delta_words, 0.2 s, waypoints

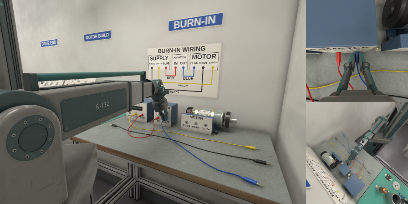R 69 272 911, 27 84 47, 87 0 -50, 11. Base. Camera 337, 0 19 98, 100 0 0

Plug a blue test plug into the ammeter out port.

R tipaway 1 tipright 1 close 11 B500500500
